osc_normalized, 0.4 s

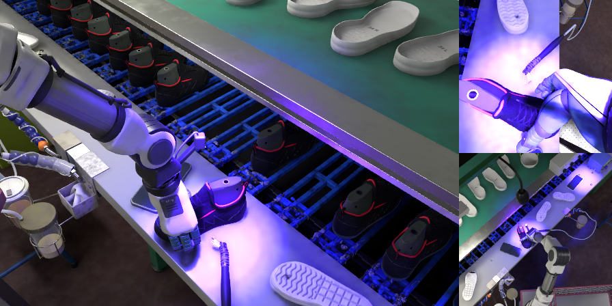R 301 -647 849, 59 1 -81, -77 -28 -57, 95, tips 15 -8 124, 21 102 125, 4 102 125, -13 102 121. Camera -274 -729 1552, 73 -1 -68, -1 -100 0

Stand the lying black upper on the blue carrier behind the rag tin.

[0.052, -0.004, -0.082, -0.298, 0.614, -0.056, -0.96, 0.000, 0.000, 0.000, 0.000, -0.007, 0.000, 0.000, 0.000, 0.000, 0.000, 0.000, 0.000]
